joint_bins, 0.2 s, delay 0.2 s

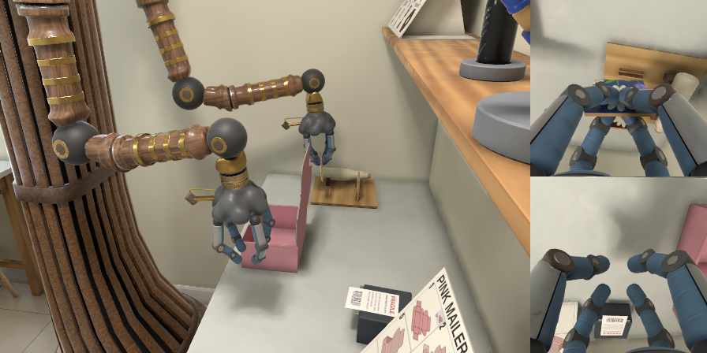R joints 0 -4 12 107 6 -99 -56, 529 -314 936, 11 7 -99, 69 71 12, 40, tips 0 -30 179, 29 0 179, 0 30 179, -30 0 179. L joints -22 12 36 90 -5 -93 -50, 651 310 925, 13 -1 -99, -81 58 -11, 8, tips 0 13 178, 13 1 178, -1 -14 177, -15 -1 178. Torso joints 629. Base. Camera 735 -1123 1490, -18 90 -40, 98 19 -2

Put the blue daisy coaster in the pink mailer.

128 128 128 128 128 128 128 52 128 128 128 128 128 128 128 128 128 128 128 128 118 118 127 140 135 122 168 0 127 127 128 128 127 128 128 128 128 128 129 127 128 128 128 128
